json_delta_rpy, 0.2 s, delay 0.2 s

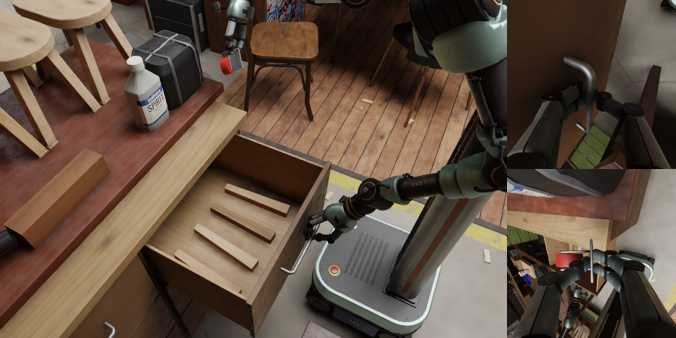R 623 16 447, -6 55 -84, 8 -83 -55, 0, tips 0 -7 144, 12 8 146, -12 7 146. L 209 301 135, 53 34 -78, -83 0 -56, 0, tips 0 4 143, 12 -1 143, -12 -8 146. Camera 54 847 1096, 34 -55 -77, -87 -49 -4

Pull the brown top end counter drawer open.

{"right": {"position": {"x": -0.3, "y": 0.1, "z": 0.1}}, "left": {"position": {"x": -18.4, "y": -0.6, "z": 0.1}}}
